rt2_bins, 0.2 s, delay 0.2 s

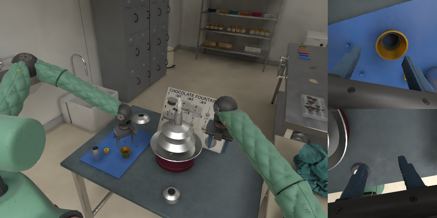R 678 -391 253, 2 0 -100, 2 -100 0, 54. L 659 86 79, 0 0 -100, -88 47 0, 73. Base. Camera -51 -491 885, 76 37 -54, 46 -89 3

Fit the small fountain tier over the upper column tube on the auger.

0 109 162 115 127 125 131 130 165 141 130 127 127 64 170 128 128 128
